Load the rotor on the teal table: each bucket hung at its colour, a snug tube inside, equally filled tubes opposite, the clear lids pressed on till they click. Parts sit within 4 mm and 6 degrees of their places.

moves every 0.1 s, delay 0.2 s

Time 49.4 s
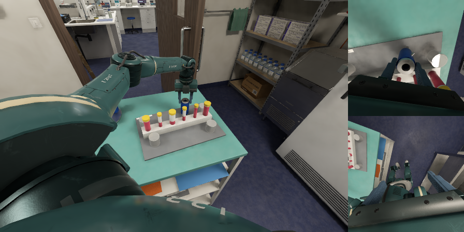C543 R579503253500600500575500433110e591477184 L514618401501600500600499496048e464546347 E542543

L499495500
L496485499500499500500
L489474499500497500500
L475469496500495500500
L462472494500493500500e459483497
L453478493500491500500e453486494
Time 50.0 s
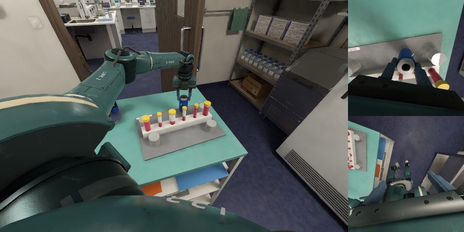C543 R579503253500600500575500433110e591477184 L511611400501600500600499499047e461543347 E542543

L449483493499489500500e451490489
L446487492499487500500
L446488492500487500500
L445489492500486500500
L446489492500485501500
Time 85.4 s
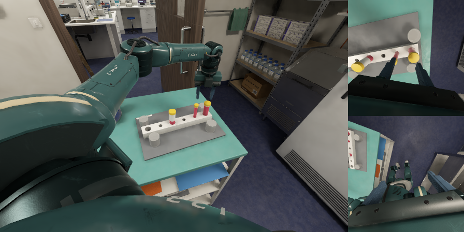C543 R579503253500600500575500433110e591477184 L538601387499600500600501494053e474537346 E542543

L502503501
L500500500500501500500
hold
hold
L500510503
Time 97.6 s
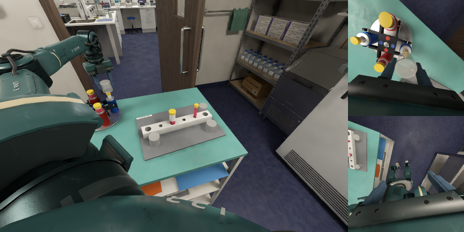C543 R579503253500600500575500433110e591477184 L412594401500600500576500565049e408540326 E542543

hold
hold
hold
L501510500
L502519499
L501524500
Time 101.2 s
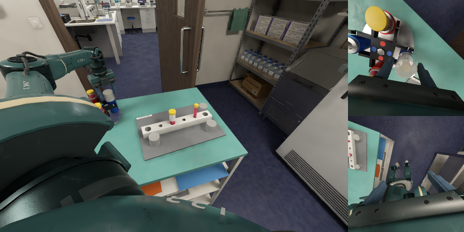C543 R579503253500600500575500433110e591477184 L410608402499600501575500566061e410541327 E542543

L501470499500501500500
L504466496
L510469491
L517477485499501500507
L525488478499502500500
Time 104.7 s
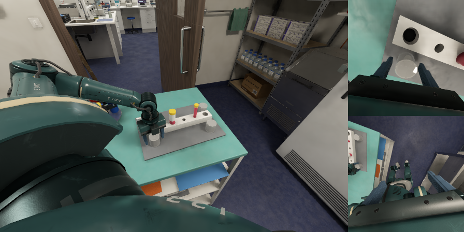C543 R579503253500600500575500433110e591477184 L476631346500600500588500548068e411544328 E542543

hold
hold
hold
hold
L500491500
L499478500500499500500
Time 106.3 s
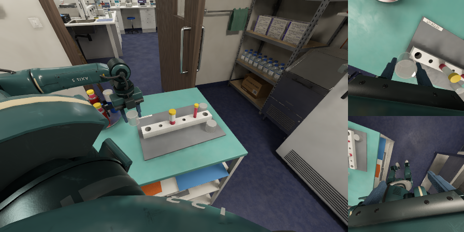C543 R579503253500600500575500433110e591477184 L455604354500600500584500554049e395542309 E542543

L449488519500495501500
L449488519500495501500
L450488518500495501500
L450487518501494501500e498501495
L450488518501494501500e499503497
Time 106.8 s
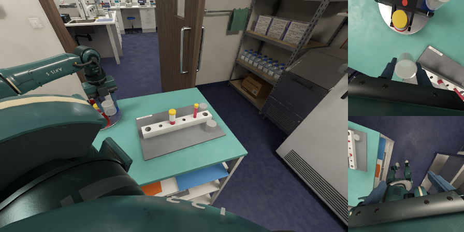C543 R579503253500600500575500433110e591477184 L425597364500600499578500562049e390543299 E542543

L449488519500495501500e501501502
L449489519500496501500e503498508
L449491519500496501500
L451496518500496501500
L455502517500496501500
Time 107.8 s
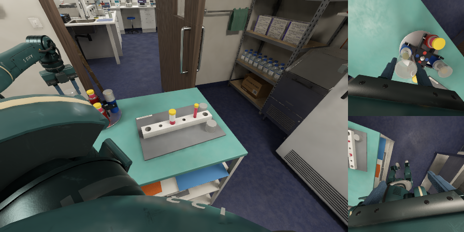C543 R579503253500600500575500433110e591477184 L381594379500600499569501572049e393541305 E542543

hold
L500502500
L500510500
L500518500500500499500e501506500
L500523500
L501524500
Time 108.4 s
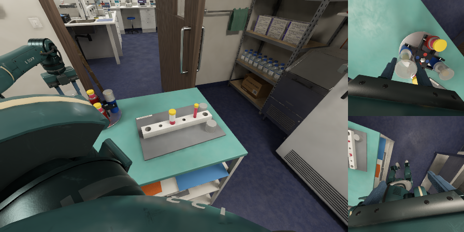C543 R579503253500600500575500433110e591477184 L380596379499600499569501572049e393542306 E542543

L500520499
L500515500
L500512500
L500511500
L500511500
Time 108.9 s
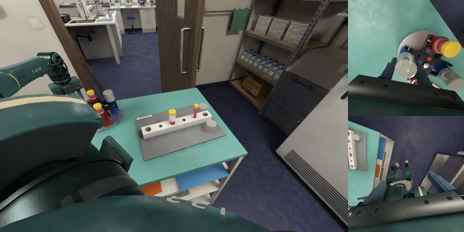C543 R579503253500600500575500433110e591477184 L380607379500600499569500572049e393544306 E542543

L500514500
L500514500
hold
L500508500
L500503500
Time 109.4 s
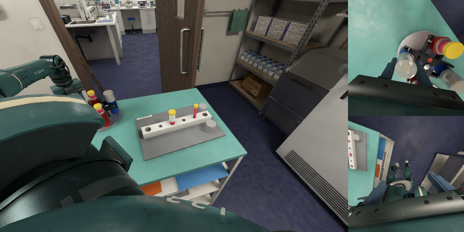C543 R579504253500600500575500433110e591477185 L380609380500600500569500572049e393544308 E542543

L500502499
hold
hold
L500502500
hold
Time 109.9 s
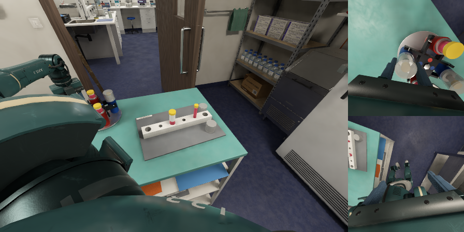C543 R579503253500600500575500433110e591477184 L380609379500600500569500572049e393544306 E542543

L500500500
hold
hold
hold
L500500500500500500512
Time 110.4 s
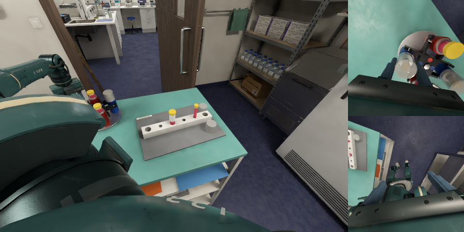C543 R579503253500600500575500433110e591477184 L380609379500600499569500572049e393543306 E542543

hold
hold
hold
hold
L500489500
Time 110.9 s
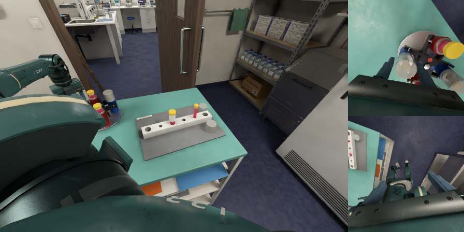C543 R579503253500600500575500433110e591477184 L380609379500600499569500572061e393544306 E542543

L500476500
L505469500
L512471501500501500500
L526478504501503501500
L539486506501505501507
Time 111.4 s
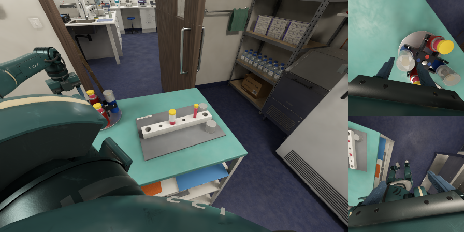C543 R579503253500600500575500433110e591477184 L381601379500600500569500572061e393542306 E542543

L549494507501506502500e503501504
L554500508502506502500e505503508
L557505508503507502500
L557508509503508501500
L557509508502509501500
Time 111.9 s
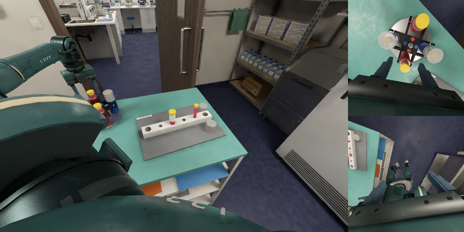C543 R579503253500600500575500433110e591477184 L399594382497600502574501567068e394542307 E542543

L557509509503509501500
L557509508503509502500
L556509508503509502500
L556508509504509501500
L556508509504509501500
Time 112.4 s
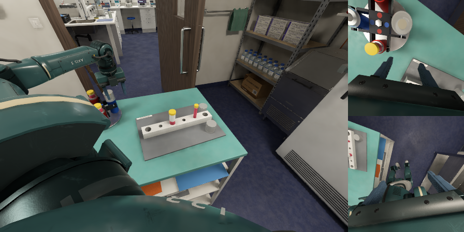C543 R579503253500600500575500433110e591477184 L429598387495600508583500555068e400541317 E542543

L557508508504510501500
L557508508504510502500
L557508509504510501500
L557509509504510501500e535499525
L557509509504510501500e538498523
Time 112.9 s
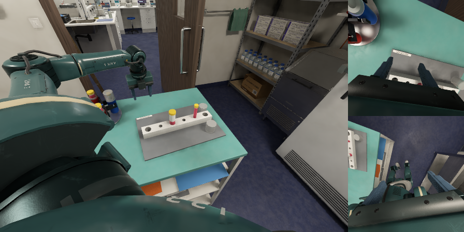C543 R579503253500600500575500433110e591477184 L462603392493598516592500538068e413541330 E542543

L557507509505509501500
L557508509504509500500
L557508508504509500500
L557508509504509500500
L557508508504509500500
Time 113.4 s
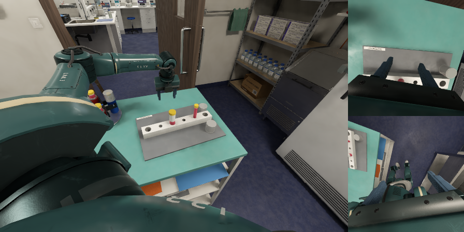C543 R579503253500600500575500433110e591477184 L492608398495597524598500521068e434542342 E542543

L557509508504508500500
L557510508503507500500
L555512508503506500500
L552514508503506500500
L539516506503505500500
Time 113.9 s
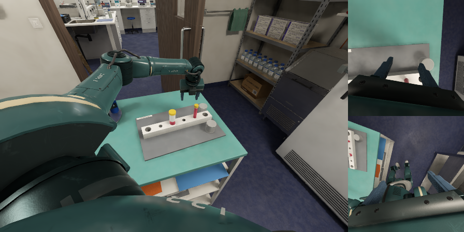C543 R579503253500600500575500433110e591477184 L523613402498595531600500506068e461545347 E542543

L525515504
L511511502
hold
hold
hold
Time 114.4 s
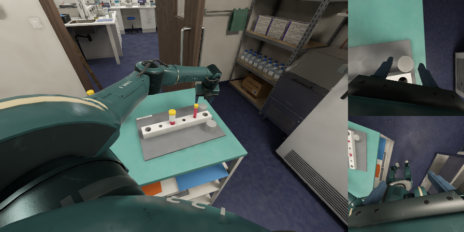C543 R579503253500600500575500433110e591477184 L541620405500594534600500500068e481551344 E542543

hold
L501513500500501500500
L501525500
L501530500
L500524500
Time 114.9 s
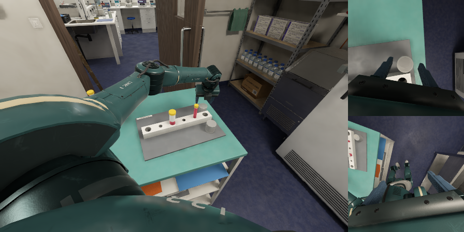C543 R579503253500600500575500433110e591477184 L541622405500594534600500499068e482552344 E542543

L500514500
L500505500
hold
L500500500500501500470
hold
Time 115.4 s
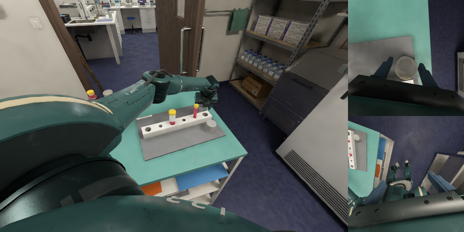C543 R579503253500600500575500433110e591477184 L541632405500594534600500499068e485557342 E542543

hold
hold
hold
hold
L500498500
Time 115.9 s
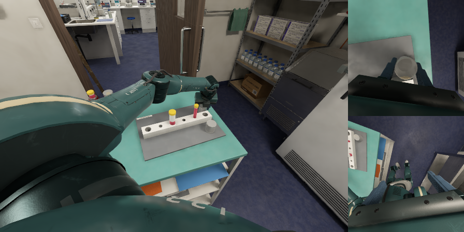C543 R579503253500600500575500433110e591477184 L541632405501594534600500498049e485557342 E542543

L497487500
L493475500500499500500
L483470501500498500500
L471471501500498500500
L459475501500497500500
L451478501500496500500
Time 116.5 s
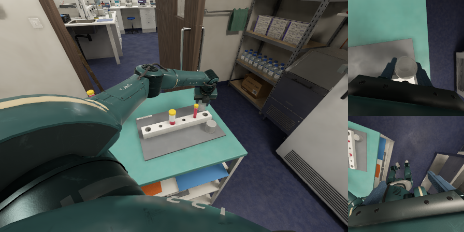C543 R579503253500600500575500433110e591477184 L539625405500594534600500499049e478552344 E542543

L447482502500495501500
L446486502499495501500e453487498
L445488502499495500500
L445488502500495500500
L445488502500494500500
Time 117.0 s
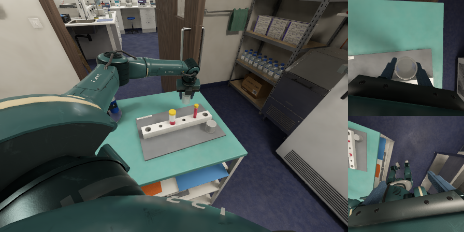C543 R579503253500600500575500433110e591477184 L512612406497594535600500507049e453544347 E542543

L445488501500494500500
L446488501500494500500
L446488502500494501500
L445488502499494501500
L445489502499494500500
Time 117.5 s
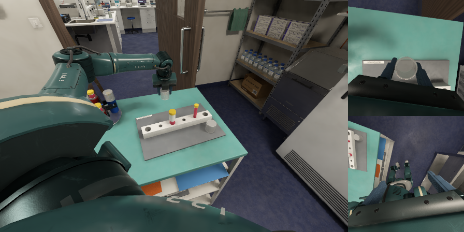C543 R579503253500600500575500433110e591477184 L483606406494594534599500517049e429541340 E542543

L445488502500494500500
L445488502501494500500
L445488502500494501500
L445488502500493501500
L445488502500493500500
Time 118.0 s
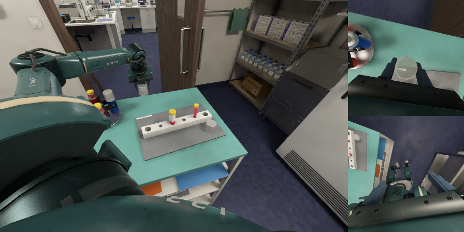C543 R579503253500600500575500433110e591477184 L454599407491594533596500527049e413540330 E542543

L445489501500494500500
L445488501500495500500
L445488502500495501500
L446488502500494501500
L446489502500494500500
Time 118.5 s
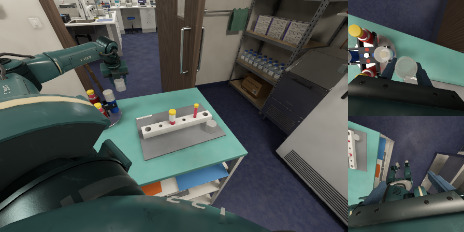C543 R579503253500600500575500433110e591477184 L425593407487594531593500538049e403541320 E542543

L444491502500495500500
L445495502500496501500
L451503501501497501500
L460510501501497501500
Re500499500 L474515501e501504501
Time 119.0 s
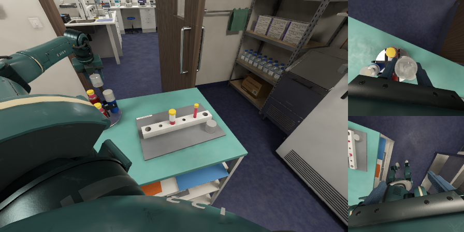C543 R579503253500600500575500433110e591477184 L396588408484594530589500546049e400540317 E542543

L487517501500499500500
L495511501
hold
hold
hold
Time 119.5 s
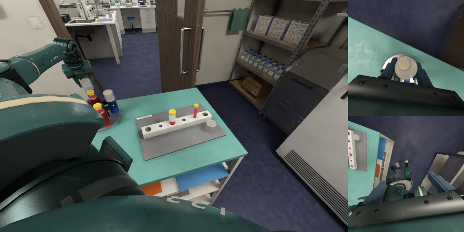C543 R578503253500600500575500433110e591477184 L383595408483594530587500549049e400542317 E542543

L502509498
L502518496
L501523496499500499500
L501523498
L501520500
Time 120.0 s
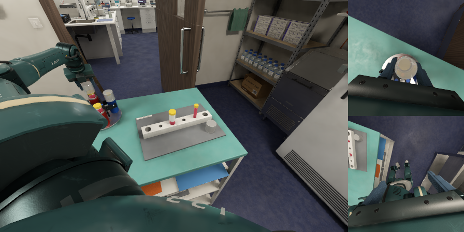C543 R579503253500600500575500433110e591477184 L384600407483594530587500549049e399542316 E542543

L500515500
L500512500
L500511500
L501511500
L501513499
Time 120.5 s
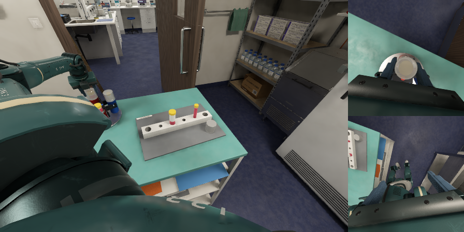C543 R579503253500600500575500433110e591477184 L383608407483594530587500549049e400542317 E542543

L500514500
L501512500
L501507500
L501502500
L501501499
